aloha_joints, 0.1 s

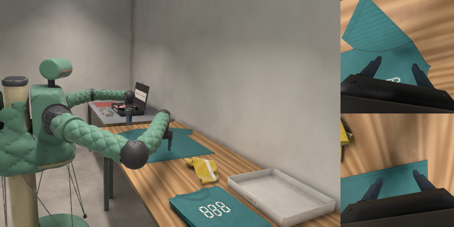R joints 81 64 -78 122 89 -95 -33, 647 -318 73, 0 0 -100, -100 0 0, 83. L joints 86 60 -80 127 92 -96 37, 606 247 102, 0 0 -100, 50 86 0, 83. Torso joints 501. Base. Camera 41 -1653 644, 43 88 -23, 90 -43 5
[1.499, 1.043, -1.389, 2.222, 1.608, -1.684, 0.652, 0.75, 1.421, 1.121, -1.361, 2.123, 1.545, -1.666, -0.579, 0.75, 0.501, 0.000, 0.000, 0.000]

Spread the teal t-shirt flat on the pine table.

[1.497, 1.056, -1.400, 2.209, 1.600, -1.675, 0.468, 0.72, 1.442, 1.120, -1.386, 2.122, 1.553, -1.655, -0.577, 0.72, 0.497, 0.000, 0.000, 0.000]
